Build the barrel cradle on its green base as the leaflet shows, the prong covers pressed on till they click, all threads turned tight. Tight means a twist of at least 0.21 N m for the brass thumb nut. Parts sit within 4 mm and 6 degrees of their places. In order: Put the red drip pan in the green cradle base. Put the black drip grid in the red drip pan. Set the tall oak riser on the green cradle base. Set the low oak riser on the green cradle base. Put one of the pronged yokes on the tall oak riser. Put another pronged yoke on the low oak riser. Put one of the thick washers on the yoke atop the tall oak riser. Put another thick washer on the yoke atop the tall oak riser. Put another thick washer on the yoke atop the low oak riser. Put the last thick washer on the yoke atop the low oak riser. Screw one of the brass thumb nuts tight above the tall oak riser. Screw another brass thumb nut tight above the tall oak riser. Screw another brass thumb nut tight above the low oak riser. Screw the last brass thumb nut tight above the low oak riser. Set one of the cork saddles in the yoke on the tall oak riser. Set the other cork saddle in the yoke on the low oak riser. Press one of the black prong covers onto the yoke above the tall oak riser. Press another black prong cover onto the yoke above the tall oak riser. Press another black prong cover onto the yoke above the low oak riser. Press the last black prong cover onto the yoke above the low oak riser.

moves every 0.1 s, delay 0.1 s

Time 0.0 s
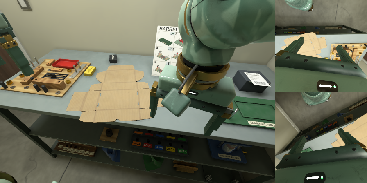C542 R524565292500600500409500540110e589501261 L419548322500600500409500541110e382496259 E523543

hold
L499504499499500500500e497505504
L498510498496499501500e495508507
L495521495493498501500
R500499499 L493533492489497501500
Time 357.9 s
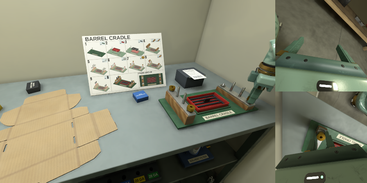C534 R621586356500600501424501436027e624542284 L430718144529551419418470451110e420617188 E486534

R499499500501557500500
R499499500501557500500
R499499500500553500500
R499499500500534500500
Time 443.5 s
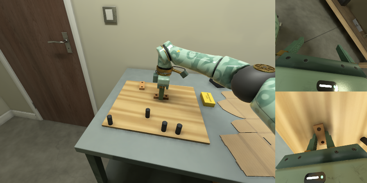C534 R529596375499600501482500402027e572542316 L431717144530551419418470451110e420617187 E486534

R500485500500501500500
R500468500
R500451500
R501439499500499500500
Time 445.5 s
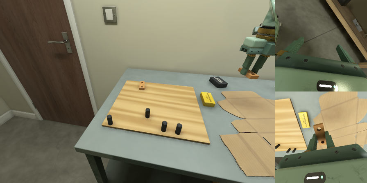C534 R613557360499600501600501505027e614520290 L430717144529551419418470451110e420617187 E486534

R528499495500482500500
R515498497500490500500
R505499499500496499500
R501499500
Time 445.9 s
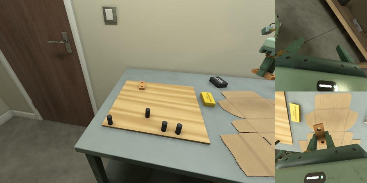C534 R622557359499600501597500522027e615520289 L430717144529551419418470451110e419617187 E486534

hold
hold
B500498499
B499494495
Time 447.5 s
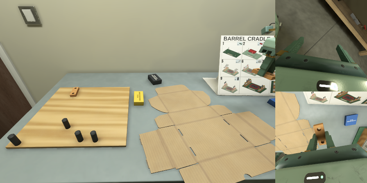C534 R621556359500600501597500522027e615520289 L430717144529551419418470451110e419617187 E486534

B491447462
B492449464
B492452466
B493456469
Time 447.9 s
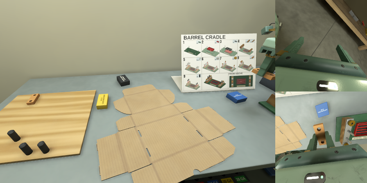C534 R621557359500600501597500522027e615520288 L430717144529551419418469451110e419617187 E486534

B494462472
B496468477
B496474482
B497481487
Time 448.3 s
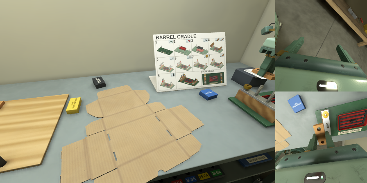C534 R621557359500600501597500522027e615520288 L430717144529551419418469451110e419617187 E486534

B498488491
hold
hold
hold
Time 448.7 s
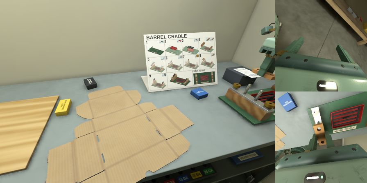C534 R621556359500600501597500522027e615520289 L430717144529551419418470451110e419617187 E486534

hold
hold
hold
hold
R499503498
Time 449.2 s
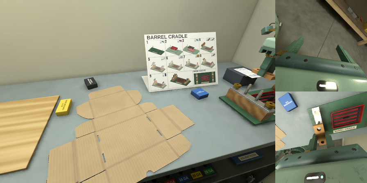C534 R621556359500600501597500522027e615520289 L431717144529551419418470451110e420617187 E486534

R498508497500501500500
R497515496e510513495
R498518495
R499516496
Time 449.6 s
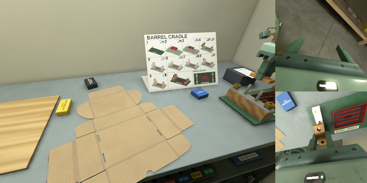C534 R620562357500600500598500521027e618524287 L431717144530551419418470451110e420617187 E486534

R499510497
hold
hold
hold
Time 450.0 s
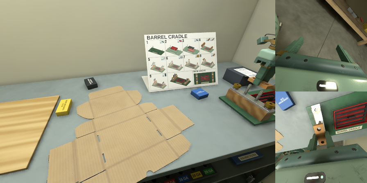C534 R620565357500600501598500521027e620526286 L430717144529551419418470451110e420617187 E486534

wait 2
R499501500
R499503500
R500505500
R500506499
R500506499
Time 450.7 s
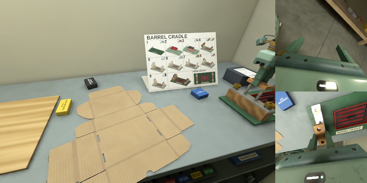C534 R620567357500600500598500521027e620527286 L430717144529551419418470451110e420617187 E486534

R500505499
R500505500
R500505500
R500505500
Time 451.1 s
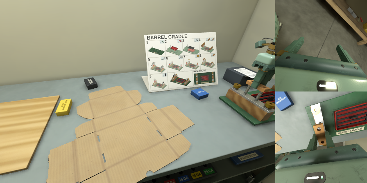C534 R620569357500600501598500521027e621528285 L430717144529551419418470451110e420617187 E486534

R500506499
R500506499
R500505500
R500505500
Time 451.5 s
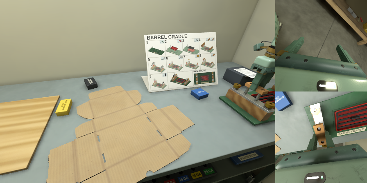C534 R620572357500600501598500521027e621529285 L430717144529551419418470451110e420617187 E486534

R500505500
R500506499
R500506499
R500505500
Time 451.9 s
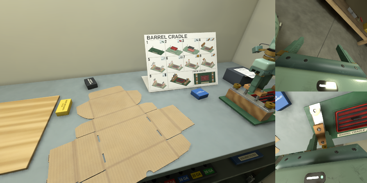C534 R620574357500600501598500521027e622530285 L430717144529551419418470451110e420617187 E486534

R500505500
R499505499
R500505499
R500505500
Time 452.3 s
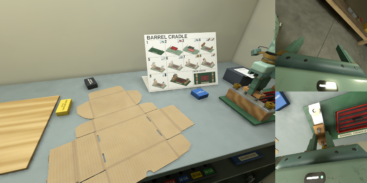C534 R620577357500600501598500521027e622531285 L430717144529551419418470451110e420617187 E486534

R500506500
R500506499
R500505499
R500505500
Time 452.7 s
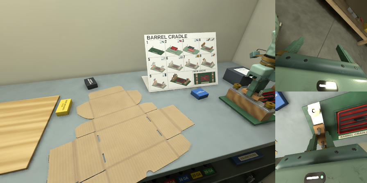C534 R620579357500600501598500521027e622532285 L430717144529551419418470451110e420617187 E486534

R500505500
R500505500
hold
hold
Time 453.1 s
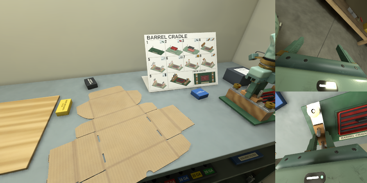C534 R620581357500600501598500521027e622533285 L430717144529551419418470451110e420617187 E486534

R500501499500500500511
hold
hold
hold
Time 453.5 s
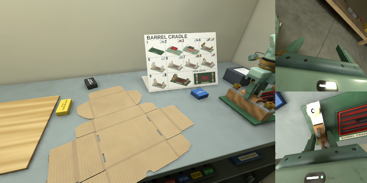C534 R620582357500600501598500521038e623533284 L430717144529551419418470451110e420617187 E486534

hold
R500499500
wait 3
R500493500
R499485500
R499474499500501500500
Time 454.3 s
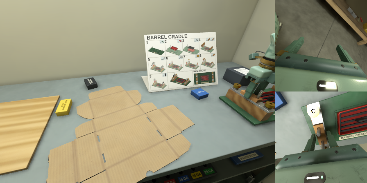C534 R620579357500600501598500521038e622532285 L430717144529551419418470451110e420617187 E486534

R500466499
R495468500
R489477501500501500500
R474488502500503500500
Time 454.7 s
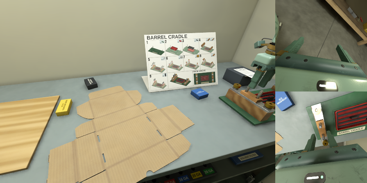C534 R618567357500600501598500520038e620527286 L430717144529551419418470451110e420617187 E486534

R458495503499504500500
R445499505499505500500
R438499506500506500500
R435499505501507500500
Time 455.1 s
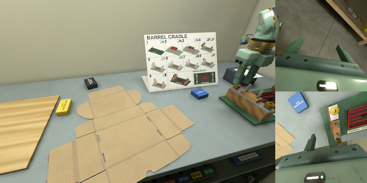C534 R596565359500600500599500513038e615525291 L431717144529551419418470451110e420617187 E486534

R434499505500507500500
R434499505500506501500
R434499505500506501500
R434499505500507501500
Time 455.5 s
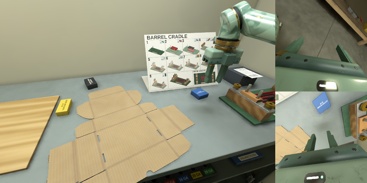C534 R569565361500600500600500503038e604524300 L430717144529551419418470451110e420617187 E486534

R434499506501507500500
R440499505501506500500
R449499504500505501500
R463499503
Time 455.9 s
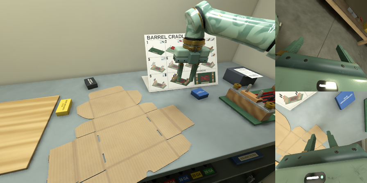C534 R543565363500600500600500494038e589523308 L431717144529551419418470451110e420617187 E486534

R476500502500502501500
R488499501
R496499500501501500500
hold
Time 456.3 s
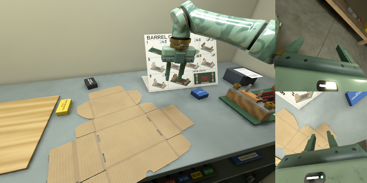C534 R536565364499600500600501492038e583523310 L431717144529551419418470451110e420617187 E486534

hold
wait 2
B500501500
B501505503
B504512507
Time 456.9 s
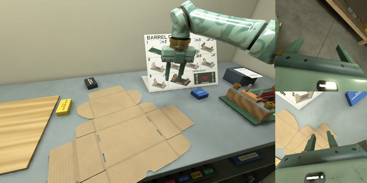C534 R536565364499600500600501492038e583523310 L430717144529551419418469451110e419617187 E486534

B506521511
B508530515
B510537520
B512543523
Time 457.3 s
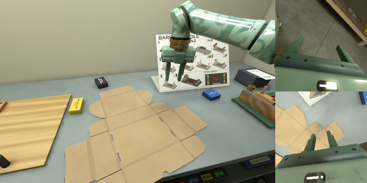C534 R536565364499600500600501492038e583523310 L430717144529551419418469451110e419617187 E486534

B513550526
B514556530
B515560532
B517564534
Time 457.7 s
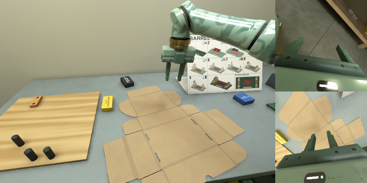C534 R537565364499600500600501492038e584523310 L430717144529551419418470451110e420617187 E486534

B517568536
B517569537
B518570538
B518570537
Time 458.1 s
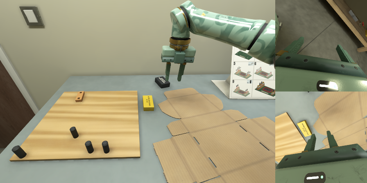C534 R537565364500600500600501492038e584523310 L431717144530551419418470451110e420617187 E486534

B518570537
B517568536
B516565535
B515560532
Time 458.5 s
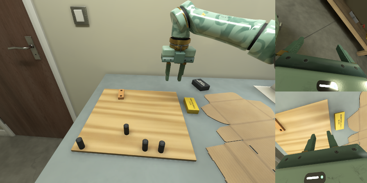C534 R537565364500600500600500492038e584523310 L431717144530551419418470451110e420617187 E486534

B515555529
B513550526
B511544523
B510537520
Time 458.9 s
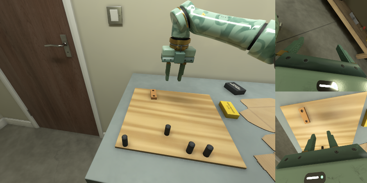C534 R537565364500600500600500492038e584523310 L431717144530551419418470451110e420617187 E486534

B508529516
R502500500 B506521511
B504513507
hold
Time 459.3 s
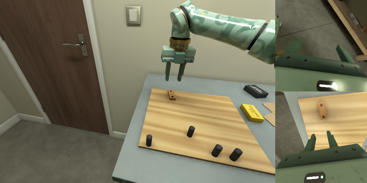C534 R537565364500600500600500492038e584523310 L431717144530551419418470451110e420617187 E486534

hold
hold
hold
hold
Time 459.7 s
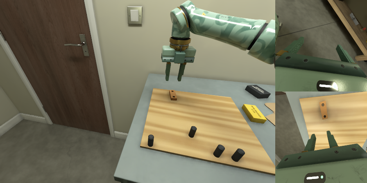C534 R537565364499600500600501492038e584523310 L431717144530551419418470451110e420617187 E486534

hold
hold
R503500505
R507500513500501500500
R512502523
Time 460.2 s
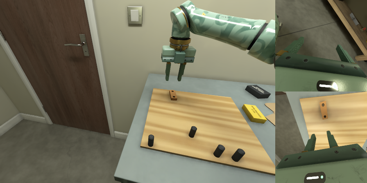C534 R537565366499600500600501492038e582523310 L431717144530551419418470451110e420617187 E486534

R516506530
R515516529
R513526523
R508532514
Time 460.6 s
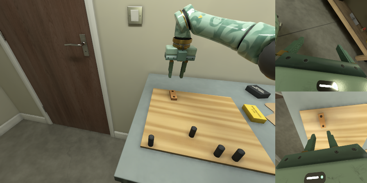C534 R543570377499600500600501491038e575527313 L431717144530551419418470451110e420617187 E486534

R503533506
R501525501
R500516500
R500506500
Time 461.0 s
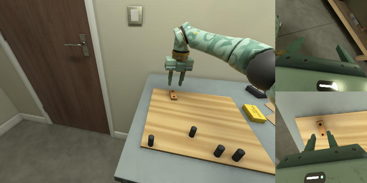C534 R545582380500600500600501491038e576533314 L430717144529551419418470451110e420617187 E486534

R500502499
hold
hold
hold
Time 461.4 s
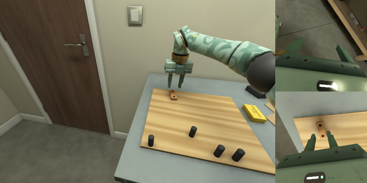C534 R545583380500600500600501491038e577533314 L430717144529551419418470451110e420617187 E486534

R500504499
R500509497
R501517497500501500500
R501521497
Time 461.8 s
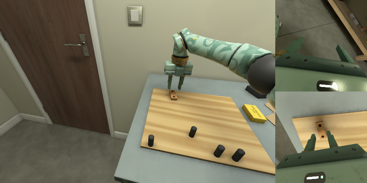C534 R545587379500600500600500490038e578535314 L431717144529551419418470451110e420617187 E486534

R500522498
R500518499
R500512499
R500507499
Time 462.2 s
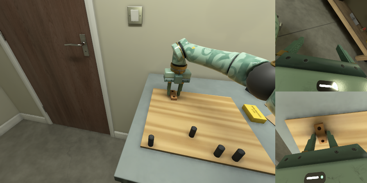C534 R545595378500600500599500490038e580539314 L431717144530551419418470451110e420617187 E486534

R500503499
hold
hold
R500499500500500500462
hold
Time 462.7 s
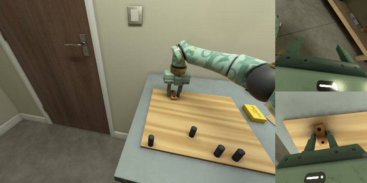C534 R545596378500600500599501490038e580540314 L430717144529551419418470451110e420617187 E486534

hold
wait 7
R500498499
R500491499
R500479499
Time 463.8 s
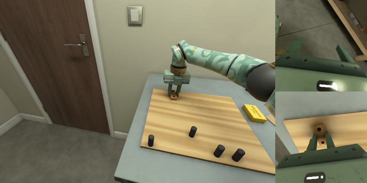C534 R545594378500600500599501490027e580539314 L431717144530551419418470451110e420617187 E486534

R500461499
R500444500
R500435500
R500432499
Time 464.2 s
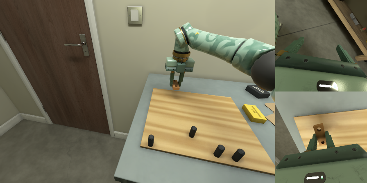C534 R545573378499600501600501490027e576528313 L430717144529551419418470451110e420617187 E486534

R501431499
R502433499
R507445497
R513459495500499499500
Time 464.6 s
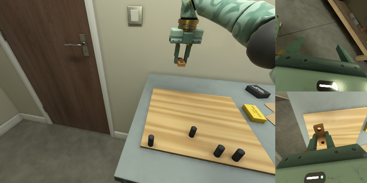C534 R546547378499600501600501490027e563515311 L431717144530551419418470451110e420617187 E486534

R519470494500498499500
R525480492500497500500
R529489489500497500500
R533493488500496500500
